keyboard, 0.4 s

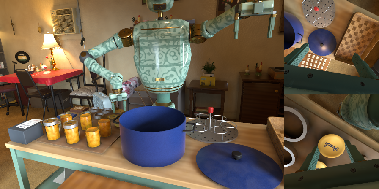R -179 471 1254, 0 100 0, 93 1 38, 64. L 439 19 826, 0 100 0, 97 0 -23, 110. Base. Camera 1282, -1 28 96, 100 5 0

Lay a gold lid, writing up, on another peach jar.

R> a36 r64 s34 q16 x9
